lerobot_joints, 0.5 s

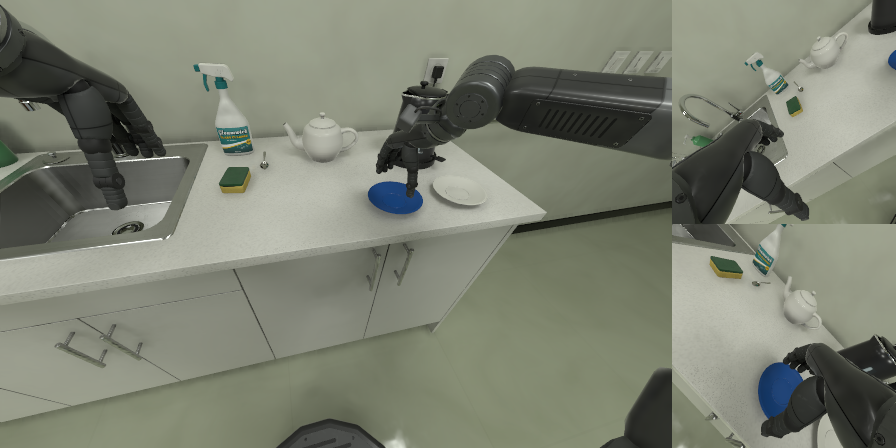R joints -39 126 56 103 95 -56 34, 539 -252 1029, 1 0 -100, 97 25 1, 89, tips 15 -5 124, 21 99 125, 4 99 125, -12 99 122, -28 99 105. L joints 131 45 -80 111 92 -99 67, 432 157 1156, 0 0 -100, -100 0 0, 96, tips 15 12 123, 21 -106 124, 4 -106 125, -13 -107 122, -28 -104 102. Torso joints 215. Camera 137 -20 1306, 71 -18 -69, -22 -98 3
{"right_j1.pos": -38.9, "right_j2.pos": 126.1, "right_j3.pos": 55.8, "right_j4.pos": 103.4, "right_j5.pos": 94.7, "right_j6.pos": -55.5, "right_j7.pos": 33.6, "right_grip.pos": 93, "right_thumb_x.pos": 14.8, "right_thumb_y.pos": -5.1, "right_thumb_z.pos": 124.2, "right_index_x.pos": 20.9, "right_index_y.pos": 98.8, "right_index_z.pos": 125.4, "right_middle_x.pos": 4.0, "right_middle_y.pos": 98.6, "right_middle_z.pos": 125.3, "right_ring_x.pos": -12.4, "right_ring_y.pos": 99.2, "right_ring_z.pos": 121.6, "right_little_x.pos": -28.3, "right_little_y.pos": 99.1, "right_little_z.pos": 105.1, "left_j1.pos": 131.4, "left_j2.pos": 44.7, "left_j3.pos": -79.9, "left_j4.pos": 111.5, "left_j5.pos": 91.6, "left_j6.pos": -98.6, "left_j7.pos": 66.8, "left_grip.pos": 100, "left_thumb_x.pos": 15.1, "left_thumb_y.pos": 12.0, "left_thumb_z.pos": 123.1, "left_index_x.pos": 21.1, "left_index_y.pos": -105.7, "left_index_z.pos": 124.2, "left_middle_x.pos": 4.0, "left_middle_y.pos": -106.2, "left_middle_z.pos": 125.3, "left_ring_x.pos": -12.5, "left_ring_y.pos": -106.9, "left_ring_z.pos": 121.6, "left_little_x.pos": -28.1, "left_little_y.pos": -104.4, "left_little_z.pos": 102.2, "t1.pos": 215.4}

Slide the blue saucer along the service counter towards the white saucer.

{"right_j1.pos": -30.4, "right_j2.pos": 117.4, "right_j3.pos": 55.7, "right_j4.pos": 108.8, "right_j5.pos": 98.0, "right_j6.pos": -63.5, "right_j7.pos": 29.4, "right_grip.pos": 92, "right_thumb_x.pos": 15.1, "right_thumb_y.pos": -4.4, "right_thumb_z.pos": 124.1, "right_index_x.pos": 21.0, "right_index_y.pos": 99.0, "right_index_z.pos": 125.8, "right_middle_x.pos": 4.0, "right_middle_y.pos": 98.8, "right_middle_z.pos": 125.3, "right_ring_x.pos": -12.5, "right_ring_y.pos": 99.5, "right_ring_z.pos": 121.7, "right_little_x.pos": -28.2, "right_little_y.pos": 99.1, "right_little_z.pos": 105.5, "left_j1.pos": 131.3, "left_j2.pos": 44.6, "left_j3.pos": -79.9, "left_j4.pos": 111.3, "left_j5.pos": 91.5, "left_j6.pos": -98.5, "left_j7.pos": 66.7, "left_grip.pos": 100, "left_thumb_x.pos": 15.1, "left_thumb_y.pos": 12.0, "left_thumb_z.pos": 123.1, "left_index_x.pos": 21.1, "left_index_y.pos": -105.7, "left_index_z.pos": 124.2, "left_middle_x.pos": 4.0, "left_middle_y.pos": -106.2, "left_middle_z.pos": 125.3, "left_ring_x.pos": -12.5, "left_ring_y.pos": -106.9, "left_ring_z.pos": 121.6, "left_little_x.pos": -28.1, "left_little_y.pos": -104.4, "left_little_z.pos": 102.2, "t1.pos": 215.4}
